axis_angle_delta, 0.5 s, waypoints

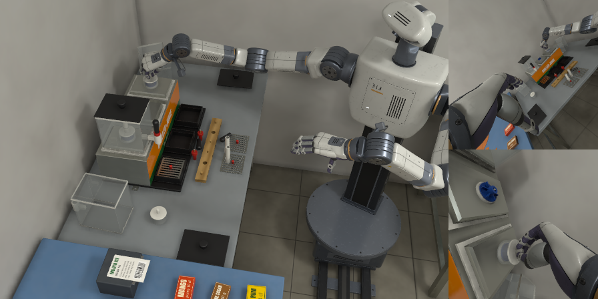R 305 -916 239, -23 -42 -88, 78 -62 10, 3, tips 14 36 124, 24 54 125, 7 53 124, -10 43 56, -22 42 51. L 572 -85 459, 0 -36 -93, 0 93 -36, 96, tips 15 12 123, 21 -106 124, 4 -106 125, -13 -107 122, -28 -104 102. Base. Camera 1542 194 1527, -59 -35 -73, -52 85 1

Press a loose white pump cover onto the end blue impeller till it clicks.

right position: -0.1 -0.2 -2.3; rotation: 0.91 0.40 -0.13 1.0; gripper: 0.0; thumb: 0.2 1.9 -0.7; index: -0.2 -0.8 -0.4; middle: -0.1 -0.9 -0.4; ring: 0.0 -0.1 0.0; little: 0.0 0.0 0.0
left position: 0.1 -0.3 -0.1; rotation: 0.92 0.40 0.02 0.2
base: 0.0 0.0 0.0
